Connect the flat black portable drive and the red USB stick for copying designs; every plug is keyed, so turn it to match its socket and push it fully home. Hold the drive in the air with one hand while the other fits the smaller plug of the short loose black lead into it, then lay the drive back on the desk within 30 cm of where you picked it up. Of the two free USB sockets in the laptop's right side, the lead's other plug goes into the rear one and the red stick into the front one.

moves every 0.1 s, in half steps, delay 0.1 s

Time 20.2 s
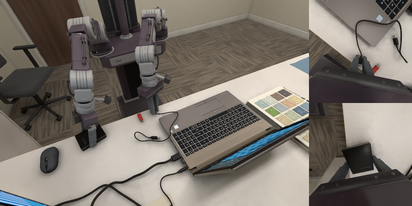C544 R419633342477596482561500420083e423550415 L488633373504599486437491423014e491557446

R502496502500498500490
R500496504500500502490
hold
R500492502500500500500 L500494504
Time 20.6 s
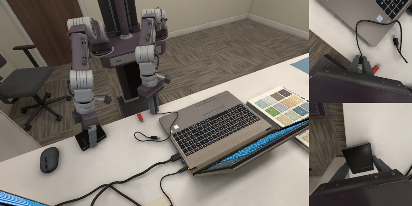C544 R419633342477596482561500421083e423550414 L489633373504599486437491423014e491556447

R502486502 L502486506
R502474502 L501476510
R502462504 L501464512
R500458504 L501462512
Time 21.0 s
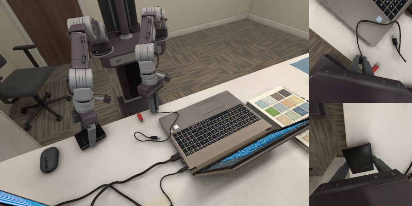C544 R419631342477596483561500421083e423549415 L489631374504599485437491423014e491554447

R500464504 L501468510
R500478502 L501480508
hold
hold
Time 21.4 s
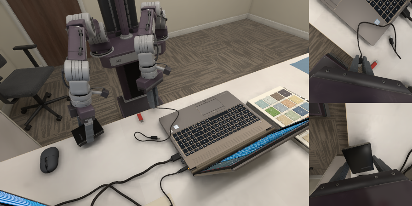C544 R419624342477596483561500421083e423547416 L489625375504599485437491423014e491550449

hold
hold
R505492508498512494500 L500492504500506506500
R509488513501526486500 L500486506499512512500
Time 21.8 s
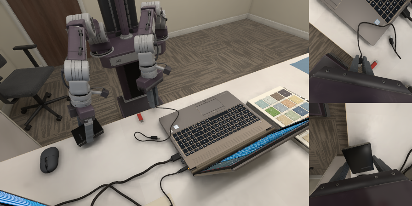C544 R419624342477596483560500420083e423547416 L489624376504599486437491423014e491550449

R517482521504546474500 L497476508497520520500
R524476530506564466500 L495468508496528528500
R530472538508576462500 L492464505494532534500
R535470540512580463500 L492462501490532533500
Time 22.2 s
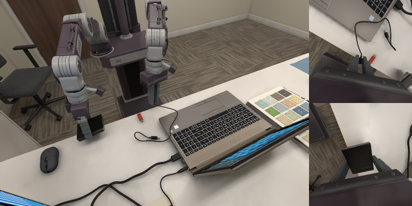C544 R423621346491599491526493404083e421547415 L488619376486598485427479434014e496546451

R535472540518580465500 L492460499486530533500
R537472541522578467500 L490458497484528533500
R539472541526580470500 L490458495480526533500
R543472541532582472500 L490460495478526531500
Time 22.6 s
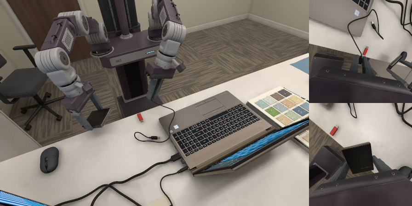C544 R431616354514599502469506405083e416545416 L486611375460590481423456454014e504544452

R545472541538582472500 L492458493476524531500
R548472537540580475500 L493458492474522530500
R548472533544576477500 L493458490470520530500
R546472531548574477500 L493458490468520530500
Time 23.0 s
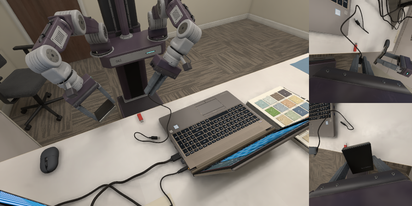C544 R441610361536592512426536443083e413544416 L484603373438575475429433477014e511545452

R546474527551570479500 L495460488466518528500
R546476525555566480500 L497460488462516528500
R547476521559562480500 L499458488460514529500
R547476519563560480500 L499458488458512529500
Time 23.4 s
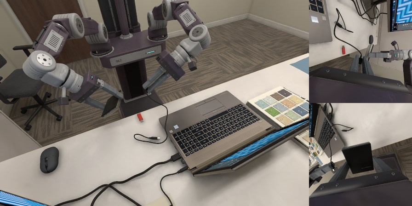C544 R450605365558579521419559502083e411546415 L483595370421553468443418504014e516548452

R547478515567556482500 L501458488454510527500
R545480515569554480500 L503460488450508527500
R545480513573550481500 L505460486448504527500
R545480513576546479500 L507460486446500527500
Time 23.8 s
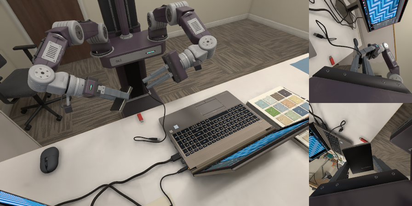C544 R460601368578557527440553560083e409551413 L483586367411524461462415536014e521553452

R545482515578538479500 L509462489442496526500
R543484517578534477500 L511464489440494526500
R543486521578528475500 L513464489436488524500
R545486523580526473500 L513466491436484522500
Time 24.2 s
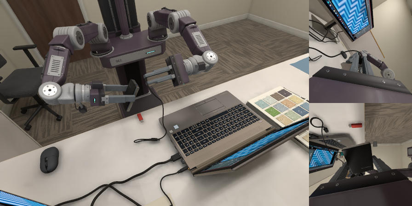C544 R468598370591531528464522591083e408556411 L484579364410494456474428564014e523562450

R545486523580520473500 L510476495445482518500
R541488523576514473500 L508488499455484515500
R531492518558508478500 L502504504471490510500
R521496511537504484500 L495518510488496505500
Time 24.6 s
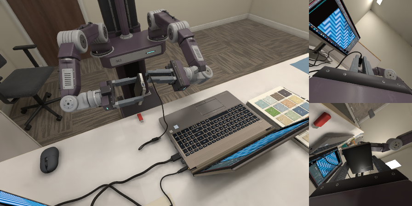C544 R478596374598494521478468592083e411559410 L487575362419462455473456586014e522573448

R509496509518502493500 L493518512496498502500
L493512512
L495504508
hold
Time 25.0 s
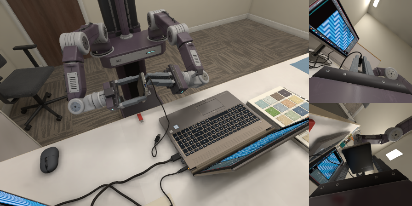C544 R480596375597487518478458588083e412561410 L486578364420459455472459587014e521575447

hold
hold
hold
L500498504
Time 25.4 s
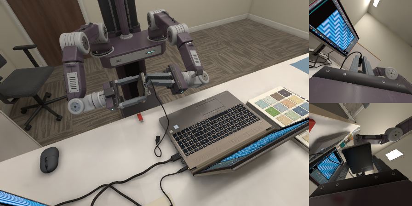C544 R480596375597487518478458588083e412561410 L486578363420460455472459587014e521576447

hold
L500500504498500502500
L498502506494498506500
L497506508491494511500
L497508510489494513500
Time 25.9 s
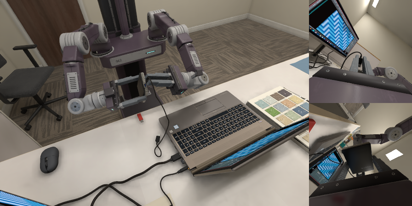C544 R480596375597487518478458588083e412561410 L486579364421458456473460587014e521577447

L497508508489494511500
L497506508491496507500
L498504506
L498504506498500502500
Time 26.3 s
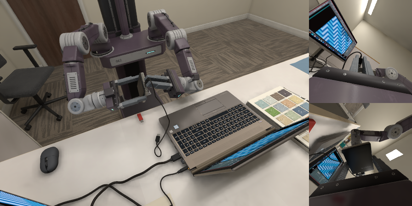C544 R480596375597487518478458588083e412561410 L485581365427449455472463589014e519581446

L498502506
L498502506
L499502508
L499502510
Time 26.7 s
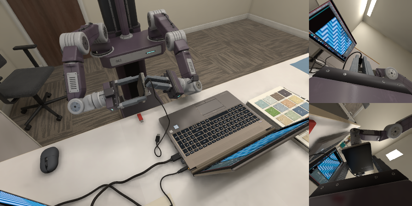C544 R480596375597487518478458588083e412561410 L485581365428447456472464589014e519582446

L501500510
L501500510
L501500508502502498500
L500502506506504496500
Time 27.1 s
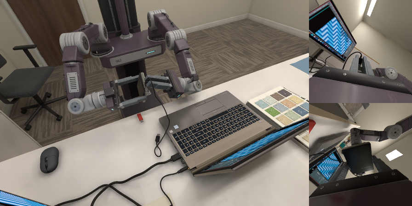C544 R480596375597487519478458588083e412561410 L485582366428447456472464589014e519581446

R500496498500502498500 L498504504509506493500
L496504502509508491500
L494504502509508491500
R500494500 L494506502511508491500
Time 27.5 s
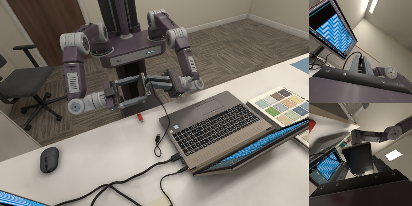C544 R480596375597487519477458588083e412562409 L485582366424452456473461588014e520579447

L496506504509506493500
hold
L498504504
hold
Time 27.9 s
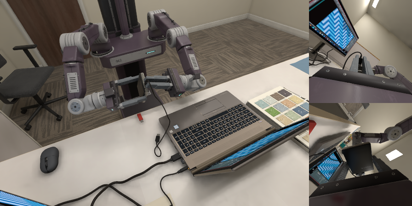C544 R480596375597487518478458588083e412561409 L484582365421457456474458587014e521578447

hold
L498506506
L495508508
L495510508
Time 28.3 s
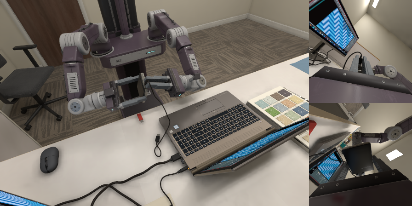C544 R480597375597487518478458588083e412561409 L484583365421457456474458587014e521579447

L493512510
L493514510
L493516510
L493516510
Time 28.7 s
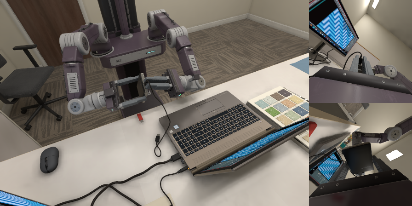C544 R480597375597488519478457588083e412562409 L484583366421457456474458587014e520578447

L493514510
hold
hold
L496506506
